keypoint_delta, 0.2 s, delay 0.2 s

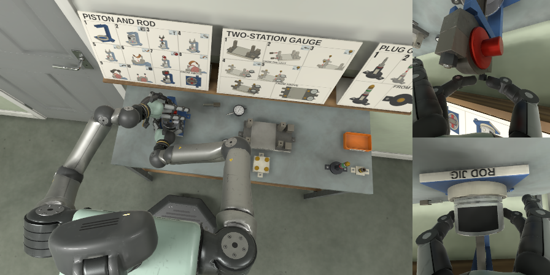R -166 1250 428, 11 50 86, -99 0 12, 77, tips 0 -52 145, 23 78 145, 0 43 145, -23 77 145. L -154 1087 467, 50 66 57, -77 4 63, 14, tips 0 17 129, 23 -99 133, 0 -15 131, -23 -100 132. Base. Camera 1307, 0 96 27, 100 0 0

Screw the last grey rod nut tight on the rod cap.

R501500500484499501514499497t500514499i500501500m500480497r500501500 L555498477387501522394501565t500500500i500496497m500500500r500498498 B500500500
